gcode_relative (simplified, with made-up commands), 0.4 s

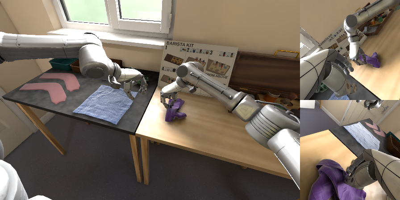R 680 85 29, 2 -10 -99, -17 98 -10, 0, tips 17 42 134, 26 58 136, 7 56 136, -11 43 72. L 556 214 177, 13 -8 -99, -87 48 -15, 34, tips 14 -26 134, 25 -76 135, 7 -76 135, -11 -43 71. Base. Head 17 41. Camera 136 27 548, 71 22 -66, 29 -96 0

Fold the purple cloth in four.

T1 G91 G1 X-0.6 Y0.3 Z2.8
T1 M100 (thumb) -0.1 3.9 -0.8
T1 M100 (index) -0.2 -3.9 0.0
T1 M100 (middle) -0.7 -3.4 -0.6
